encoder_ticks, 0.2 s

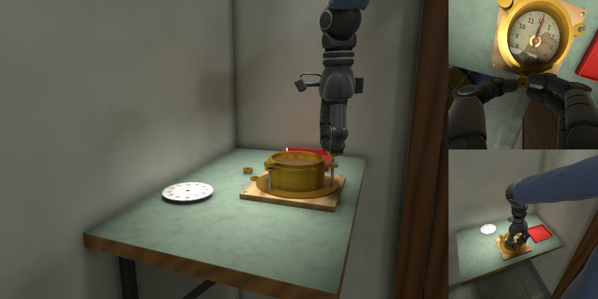R joints 140 23 -128 121 -54 31 -146, 624 -71 101, 0 0 -100, 86 -52 0, 14, tips 0 -20 160, 15 17 161, -15 16 160. Torso joints 450. Base. Camera 41 374 279, 92 -31 -23, -33 -94 -3
3636,2306,593,3429,1436,2397,393,14,0,-20,160,15,17,161,-15,16,160,450,0,0,2048

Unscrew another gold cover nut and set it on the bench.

3636,2306,594,3429,1436,2397,393,0,0,-13,155,15,8,157,-15,10,157,450,0,0,2048
